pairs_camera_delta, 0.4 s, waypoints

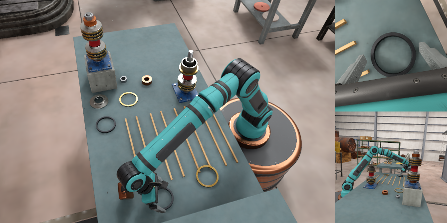R -24 347 1104, 46 53 71, 5 79 -62, 110. Camera 1111, 4 -62 -79

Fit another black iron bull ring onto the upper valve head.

position x=-1 y=+7 z=+8
